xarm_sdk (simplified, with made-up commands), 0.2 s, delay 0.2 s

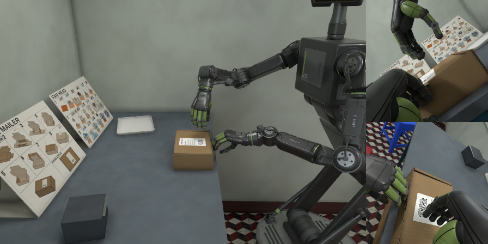R 546 -41 140, -7 -12 -99, 45 88 -14, 50, tips 15 14 124, 21 79 126, 4 80 126, -12 80 122, -27 82 109. L 498 35 43, 62 -20 -76, -73 20 -65, 22, tips 15 -28 124, 21 -65 125, 3 -66 125, -12 -66 122, -27 -68 109. Base. Camera 757 1133 605, -9 -93 -36, -99 10 -2
right.set_servo_cartesian([545.9, -40.9, 139.6, -172.1, -0.1, 152.7])
right.set_gripper_position(447)
right.move_thumb(14.7, 14.0, 124.2)
right.move_index(21.3, 79.3, 125.7)
right.move_middle(4.5, 79.7, 125.8)
right.move_ring(-12.3, 80.2, 122.0)
right.move_little(-27.3, 82.0, 109.0)
left.set_servo_cartesian([498.0, 34.8, 43.4, -139.3, -1.2, -106.4])
left.set_gripper_position(195)
left.move_thumb(15.3, -28.4, 123.9)
left.move_index(20.8, -65.3, 125.3)
left.move_middle(3.5, -65.5, 124.8)
left.move_ring(-12.4, -65.9, 121.8)
left.move_little(-27.3, -67.7, 109.1)
base.move(0.0, 0.0, 0.0)

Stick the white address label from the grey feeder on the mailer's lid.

right.set_servo_cartesian([516.1, -83.7, 168.4, -172.1, -0.2, 152.7])
right.set_gripper_position(620)
right.move_thumb(14.7, 4.0, 124.2)
right.move_index(21.4, 89.2, 125.6)
right.move_middle(4.5, 89.7, 124.8)
right.move_ring(-12.3, 90.2, 122.0)
right.move_little(-27.7, 91.2, 107.9)
left.set_servo_cartesian([479.9, 83.1, 72.2, -139.3, -1.2, -106.4])
left.set_gripper_position(615)
left.move_thumb(15.3, -4.4, 123.9)
left.move_index(20.8, -89.3, 125.3)
left.move_middle(4.5, -89.5, 124.8)
left.move_ring(-12.4, -89.7, 122.1)
left.move_little(-27.4, -88.3, 109.4)
